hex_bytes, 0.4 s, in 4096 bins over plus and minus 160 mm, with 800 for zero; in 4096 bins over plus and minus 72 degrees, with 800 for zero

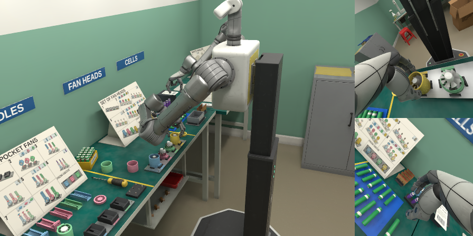R -40 695 2080, -1 100 0, -99 -1 13, 56, tips 13 15 134, 25 87 136, 7 87 136, -11 43 71. L -44 801 1600, 1 100 1, -100 1 -2, 46, tips 13 -19 134, 26 -82 135, 7 -82 135, -11 -46 60. Base. Camera 863, -1 40 92, 100 4 0

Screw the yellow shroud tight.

8008008008008008007518008008008008008008008008008008008007FD7F47FF7F8803D73B27800800800800800800800800800800800800800800800
